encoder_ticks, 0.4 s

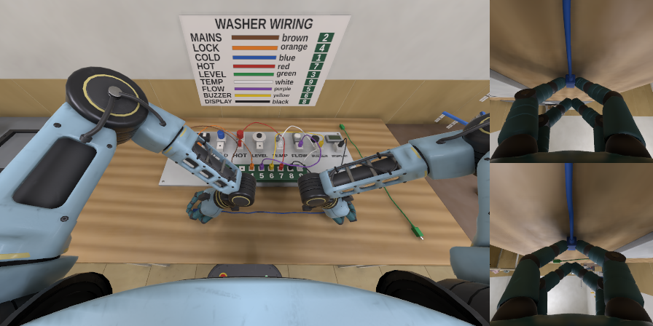R joints 101 42 -140 128 68 -99 91, 312 -337 29, -1 -73 -68, 100 -2 0, 8, tips 19 -11 131, 19 13 131, -19 5 128, -19 -5 128. L joints 103 -1 -135 110 99 -89 100, 319 164 28, 2 73 -68, -100 2 0, 10, tips 19 11 131, 19 -15 130, -19 -5 131, -19 7 131. Torso joints 670. Base. Camera 126 -2 560, 58 0 -81, -1 -100 0
3195,2530,452,3504,2817,923,3080,8,19,-11,131,19,13,131,-19,5,128,-19,-5,128,3225,2036,510,3294,3177,1034,3185,10,19,11,131,19,-15,130,-19,-5,131,-19,7,131,670,0,0,2048

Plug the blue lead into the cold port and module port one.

3195,2530,452,3503,2818,923,3079,0,19,5,122,19,-12,118,-19,-11,119,-19,11,119,3224,2035,510,3293,3177,1034,3184,0,19,-11,118,19,21,108,-19,28,106,-19,-26,107,670,0,0,2048
